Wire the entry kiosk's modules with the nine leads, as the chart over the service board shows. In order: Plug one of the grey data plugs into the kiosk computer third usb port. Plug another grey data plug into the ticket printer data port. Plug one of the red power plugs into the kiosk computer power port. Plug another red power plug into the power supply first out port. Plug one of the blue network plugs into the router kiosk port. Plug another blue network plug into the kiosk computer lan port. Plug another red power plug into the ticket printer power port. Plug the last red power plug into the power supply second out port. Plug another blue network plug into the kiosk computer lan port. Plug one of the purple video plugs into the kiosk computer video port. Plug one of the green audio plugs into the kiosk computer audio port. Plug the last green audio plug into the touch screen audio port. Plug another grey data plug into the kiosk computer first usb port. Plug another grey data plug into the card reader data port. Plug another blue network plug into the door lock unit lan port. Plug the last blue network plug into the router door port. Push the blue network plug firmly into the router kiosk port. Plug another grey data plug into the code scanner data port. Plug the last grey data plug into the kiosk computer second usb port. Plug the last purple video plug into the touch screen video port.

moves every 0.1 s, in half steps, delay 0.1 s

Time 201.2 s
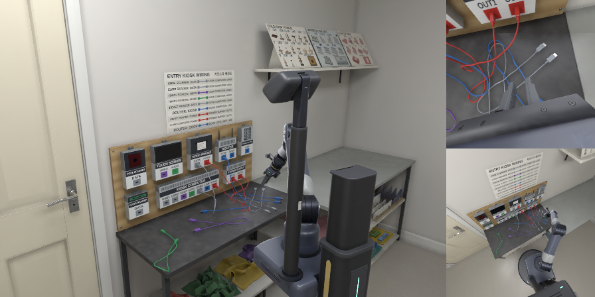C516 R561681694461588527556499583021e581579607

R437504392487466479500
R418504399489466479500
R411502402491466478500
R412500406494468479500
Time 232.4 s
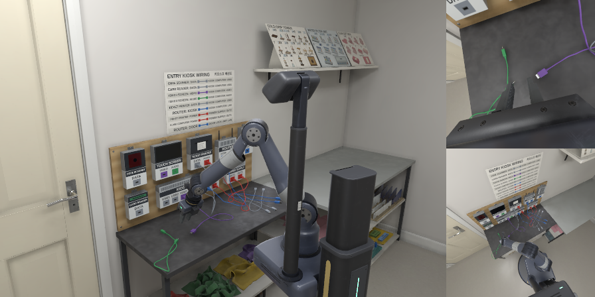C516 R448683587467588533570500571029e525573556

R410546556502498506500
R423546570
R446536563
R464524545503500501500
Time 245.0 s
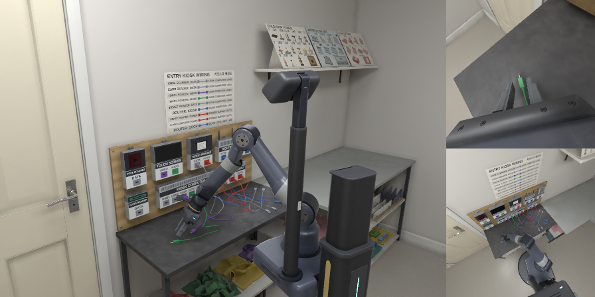C516 R446696581445582482469500595027e523579571

R493534494500496500500
R493536494
R497528497500498500500
R500516500
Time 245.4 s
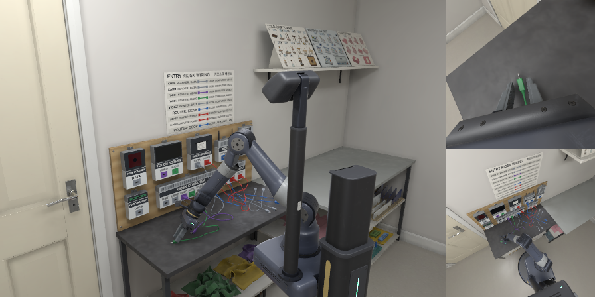C516 R445703580446582481467500594027e518584572

R502508499
hold
hold
R502498499500500500472
hold
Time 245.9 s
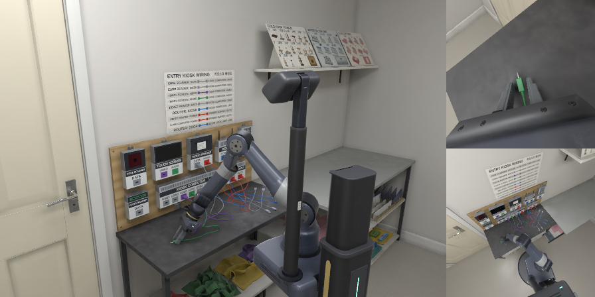C516 R445705580446582481467500594027e517585573

hold
hold
hold
hold
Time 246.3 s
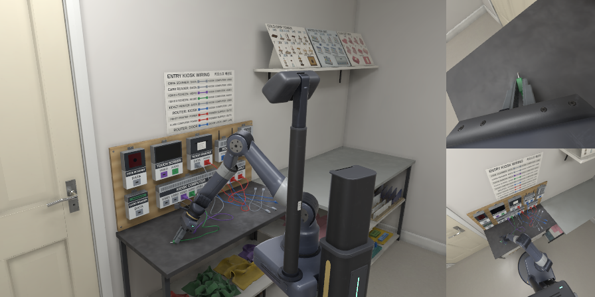C516 R445705580446582481467500594010e517585573

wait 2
R505476502
R508448503498502501500
R513416505498508501500
R516392508500514500500
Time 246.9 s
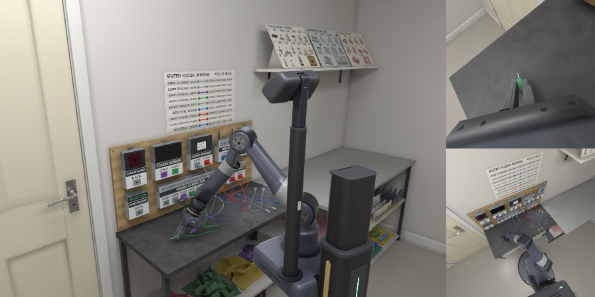C516 R446695581445582482469501595010e523578571

R520378511500520500500
R521376513500526500500
R519374514500528500500
R521372513500528500500
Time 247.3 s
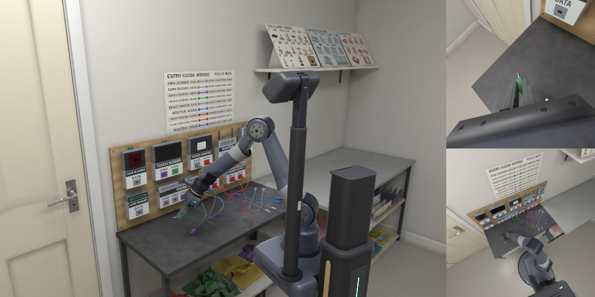C516 R450668584443582492487500599010e542564562

R521376515498526501500
R522374517498526501500
R526376522500528500500
R533378528500532500500
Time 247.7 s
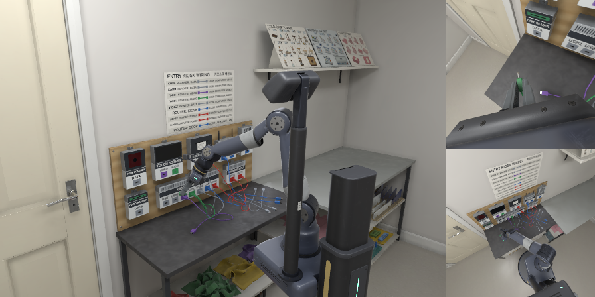C516 R454641587442581504507500600010e559557554

R543386541500532500500
R552394552501534502500
R559408565501534502500
R567416574500536500500
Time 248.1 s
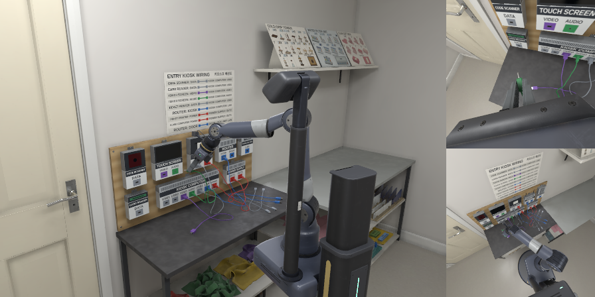C516 R465618598444581518531500595010e572555549

R570434586500538500500
R570454597500540500500
R562492604500538500500
R548530608500536500500
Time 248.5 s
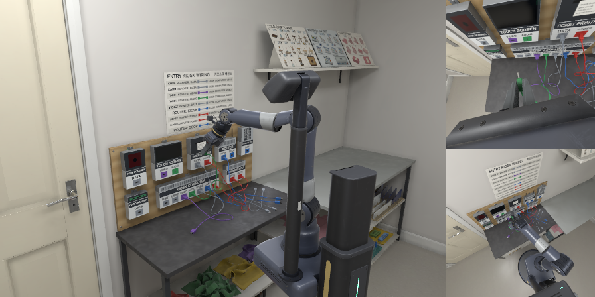C516 R479608618451581533557501582010e576555548

R520566602500532500500
R490588588500526500500
R455592564502516499500
R426588541502508499500
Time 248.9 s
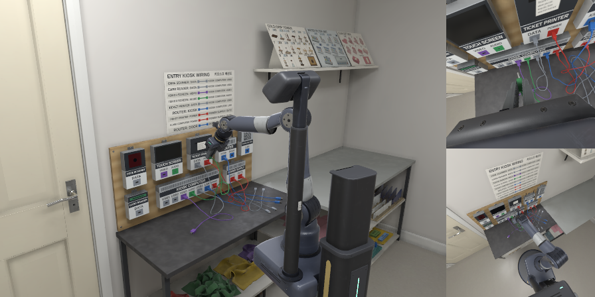C516 R478624637458581542571500570010e565557558

R405580521501504502500
R394572511
R391564508
R396554510500498500500
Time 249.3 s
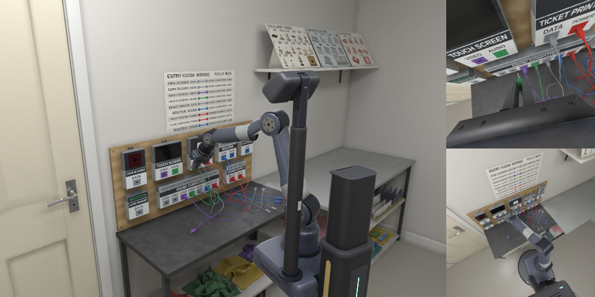C516 R457639641459580543573500568010e546564569

R419538518
R447522524
R476510516
hold
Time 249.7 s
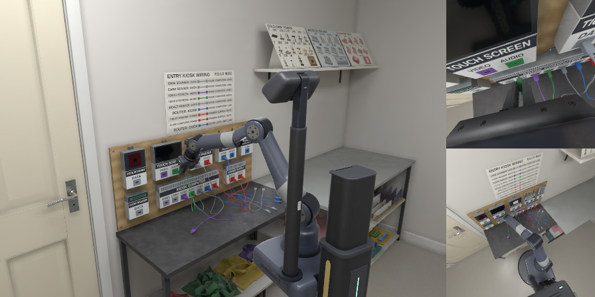C516 R444645645459581543573500569010e535571574

R502498499
hold
hold
hold
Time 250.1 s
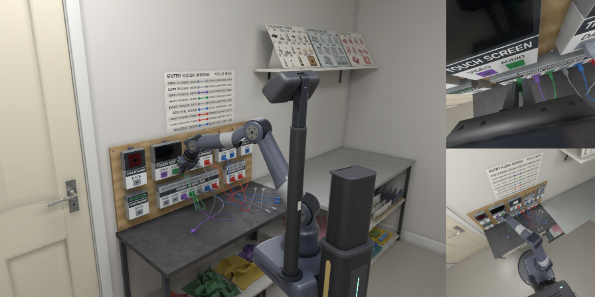C516 R444645645459580543572500569010e535571575

hold
hold
hold
hold
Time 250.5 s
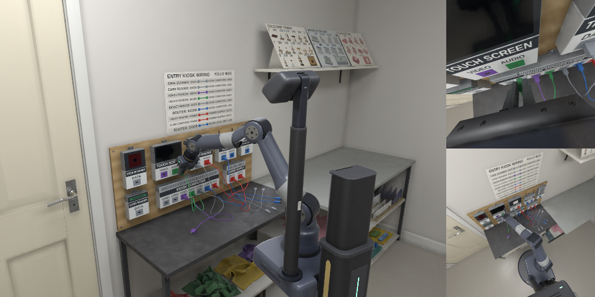C516 R444645645459580543572500569010e535572575

R501498502
R498498505
R496496506
R496496506
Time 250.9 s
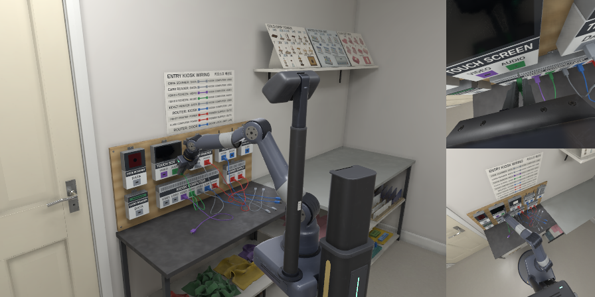C516 R443645646459580543572500569010e534572575

R497498508
R495498509
R494498507
R494496507
